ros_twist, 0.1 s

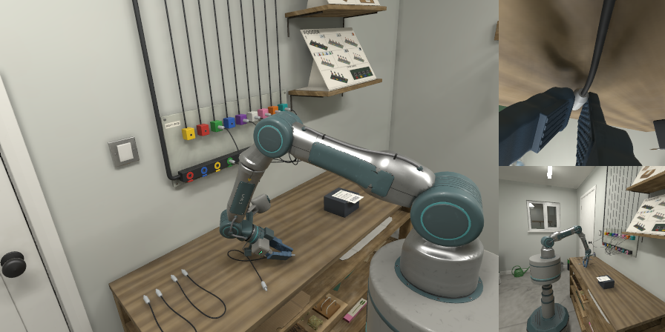R 500 -45 29, -44 -63 -64, 63 -72 29, 9. Base. Camera -81 679 716, 67 -66 -35, -72 -69 -9

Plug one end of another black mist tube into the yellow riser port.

twist: {linear: {x: 0.018, y: 0.013, z: 0.115}, angular: {x: 0.00, y: 0.00, z: 0.00}}
gripper: {position: 0.000}
cmd_vel: {linear: {x: 0.000, y: 0.000}, angular: {z: 0.00}}
